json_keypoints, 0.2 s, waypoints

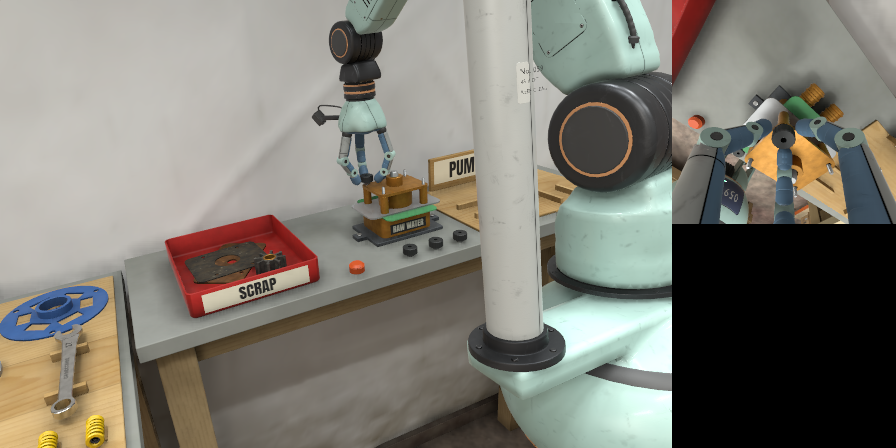R 454 87 111, -1 0 -100, 22 -97 0, 31, tips 0 -24 147, 20 12 146, -21 13 147. Base. Camera -411 515 408, 86 -35 -38, -41 -91 -9
{"arm": {"points": [455.3, 87.4, 230.6, 448.5, 111.9, 110.5, 460.0, 62.0, 110.6], "thumb": [0.0, -23.5, 146.6], "index": [20.1, 11.6, 146.3], "middle": [-20.6, 12.6, 147.2]}, "base": [0.0, 0.0, 0.000]}

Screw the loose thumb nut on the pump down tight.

{"arm": {"points": [455.5, 86.7, 230.8, 436.7, 105.3, 110.9, 471.7, 67.5, 110.7], "thumb": [0.0, -23.7, 146.6], "index": [21.0, 12.7, 146.3], "middle": [-20.4, 12.6, 147.1]}, "base": [0.2, 0.4, 0.000]}
